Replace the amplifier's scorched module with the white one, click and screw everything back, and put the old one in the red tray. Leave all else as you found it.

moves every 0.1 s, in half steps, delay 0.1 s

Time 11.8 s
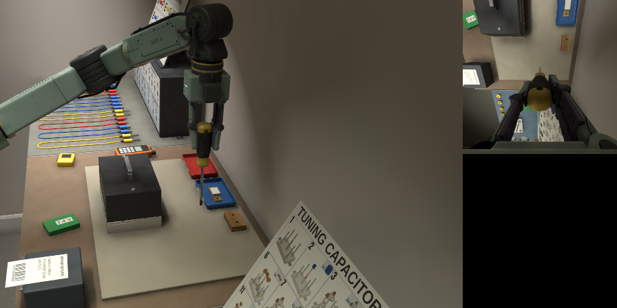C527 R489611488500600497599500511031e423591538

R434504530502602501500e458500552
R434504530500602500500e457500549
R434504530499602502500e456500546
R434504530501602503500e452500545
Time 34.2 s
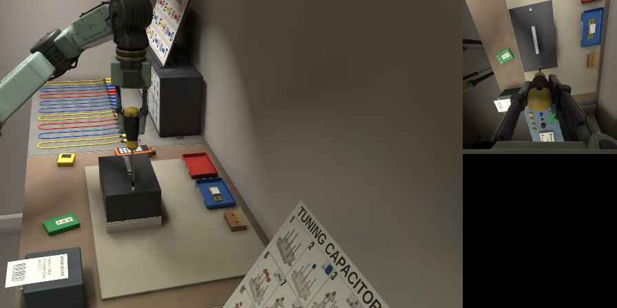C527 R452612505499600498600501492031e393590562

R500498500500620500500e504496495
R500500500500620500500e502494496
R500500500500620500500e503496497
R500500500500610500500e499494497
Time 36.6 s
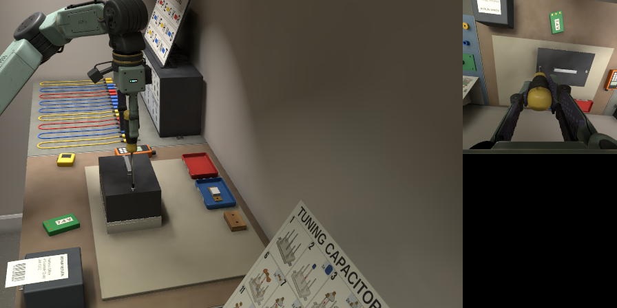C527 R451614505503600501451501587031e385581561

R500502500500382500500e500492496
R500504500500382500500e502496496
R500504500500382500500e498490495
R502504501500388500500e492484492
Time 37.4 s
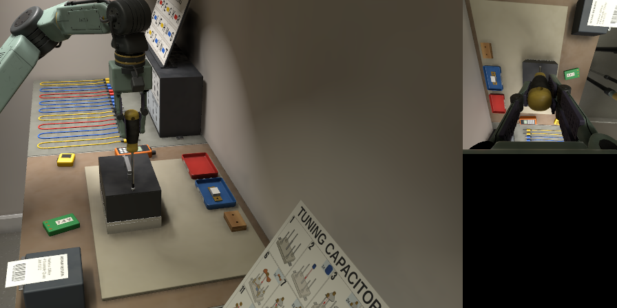C527 R451614505500600503407501463031e384577558

R502496501
R500488500500510500500
R500488500500550500500
R500494500500594500500
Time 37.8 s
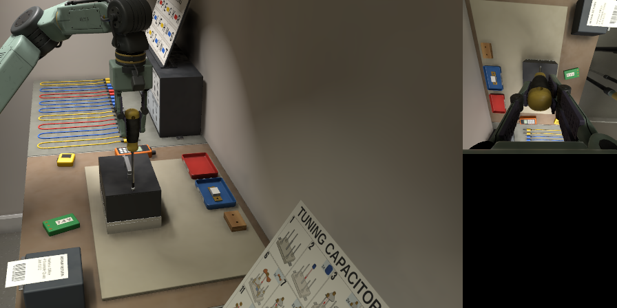C527 R451612505500600503404501471031e386579559

R500500500500614500500
R500502500500620500500e536552513
R500500500500620500500e517526507
R500498500502620501500e501506503
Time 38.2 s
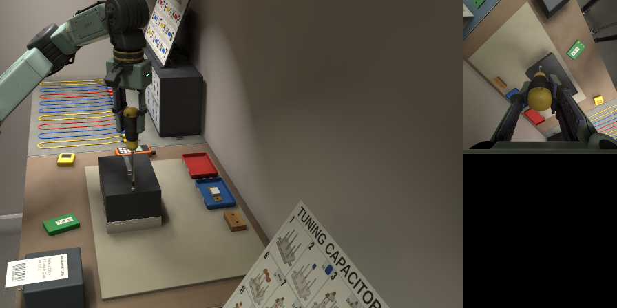C527 R451612505502600501415501552031e392590562

R500498500502620501500e497500501
R500500500500618500500e495500502
R500500500499618502500e501506503
R500500500500618500500e502504501
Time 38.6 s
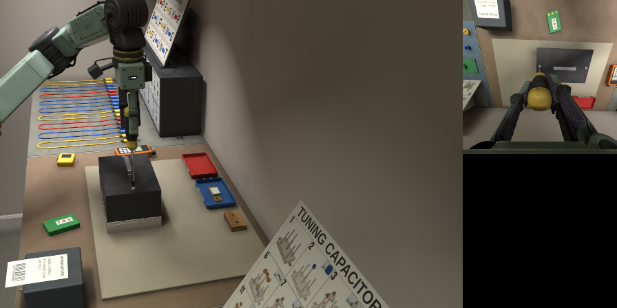C527 R452612505503600500477500597031e392590563

R501500498500618500500e497500501
R500500500500616500500e500500500
R500500500500620500500e503500499
R500500500500620500500e501498498
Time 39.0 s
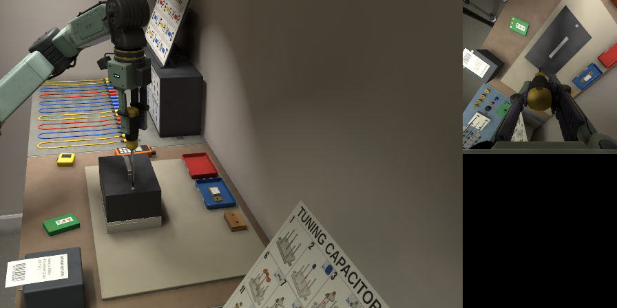C527 R452612505501600498570501572031e392591563

R500500500500616500500e503498497
R500498500500618500500e506498496
R500500500500620500500e502494496
R500500500500618500500e506500496
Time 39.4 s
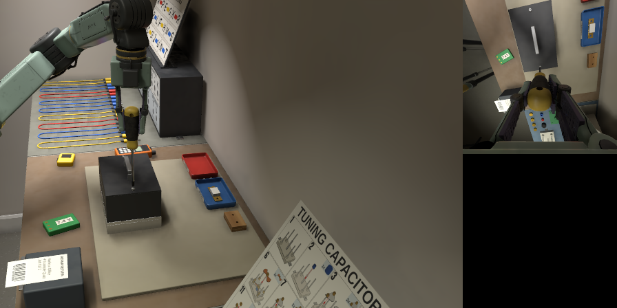C527 R452612505499600498600501491031e393590562

R500498500500618500500e508502497
R500500500500620500500e503496497
R500500500500618500500e497490497
R500500500500610500500e501496498
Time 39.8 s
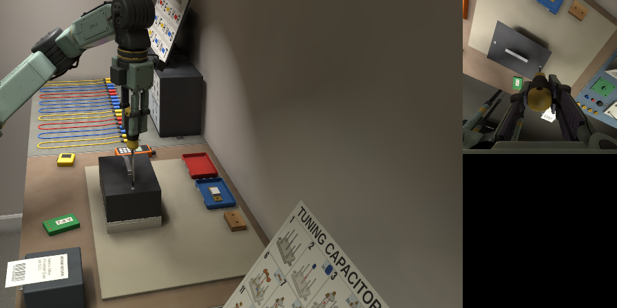C527 R452612505497600499554501416031e394589561

R500506500500566500500e496496500
R500512500500516500500e487490501
R500510500500454500500e475476498
R500504500500406500500e468468497
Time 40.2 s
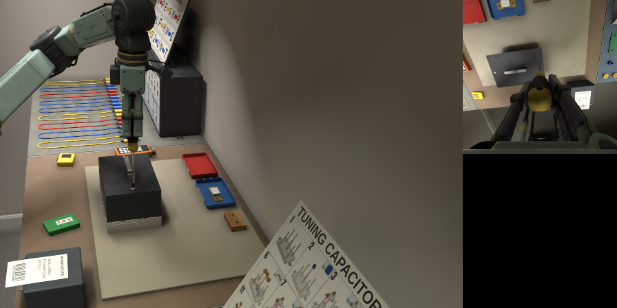C527 R452613505497600500518501402031e393588561

R500502500500386500500
R500502500500380500500e476474496
R500502500500382500500e489492500
R500502500502380501500e495502502
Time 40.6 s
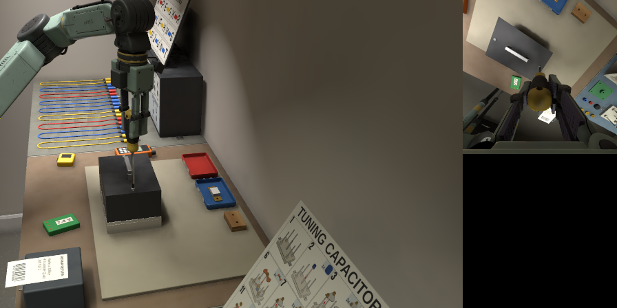C527 R452614505498600498582501443031e386582560

R500502500500380500500e498506504
R500502500500382500500e490498502
R500502500500380500500e491494500
R500502500500382500500e497502503
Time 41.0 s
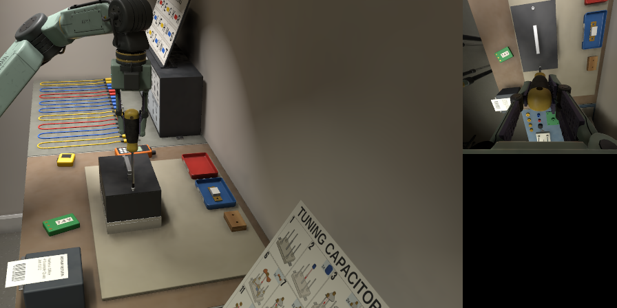C527 R452614505500600497592501540031e384581561

R500502500500384500500e503506503
R500502500500382500500e503506503
R500502500500382500500e502502501
R500502500500384500500e501500498
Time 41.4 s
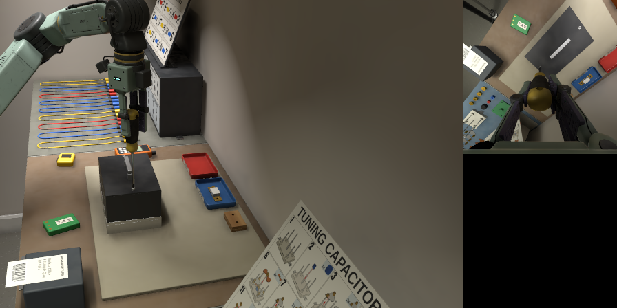C527 R451614505502600499525501597031e385581561

R500502500500384500500e503500499
R500502500500382500500e503498497
R500502500500382500500e503496497
R500502500500380500500e505500498
